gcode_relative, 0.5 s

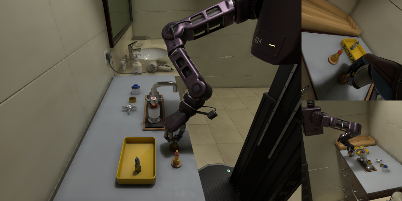R 396 63 874, 0 0 -100, 94 33 0, 8, tips 13 26 104, 20 46 105, 5 47 105, -8 34 54, -18 33 49. Base. Camera 504 477 1321, -5 -84 -54, -100 8 -3

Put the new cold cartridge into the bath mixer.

G91 G1 X3.8 Y-25.4 Z54.9 A0.0 B1.0 C-1.6 S0.0
M100 (index) -0.5 -1.1 -0.3
M100 (ring) 0.0 0.0 -0.9
M100 (little) -0.1 1.0 -1.4
